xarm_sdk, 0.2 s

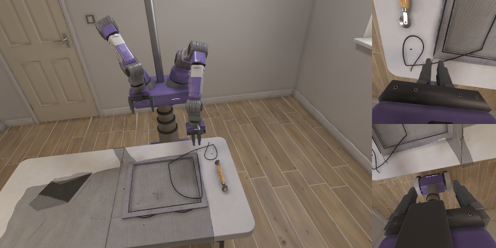R 421 -87 263, 0 0 -100, 0 -100 0, 94. L 542 175 100, 0 0 -100, 0 -100 0, 18. Camera 1481 95 904, -81 3 -58, 9 99 -8
right.set_servo_cartesian([420.5, -87.0, 263.1, -179.9, 0.0, 0.0])
right.set_gripper_position(850)
left.set_servo_cartesian([542.1, 175.1, 100.5, -179.9, 0.1, -0.2])
left.set_gripper_position(163)

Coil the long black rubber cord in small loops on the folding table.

right.set_servo_cartesian([420.6, -87.1, 263.0, -179.9, 0.0, 0.0])
left.set_servo_cartesian([541.0, 174.6, 73.8, -179.9, 0.1, -1.3])
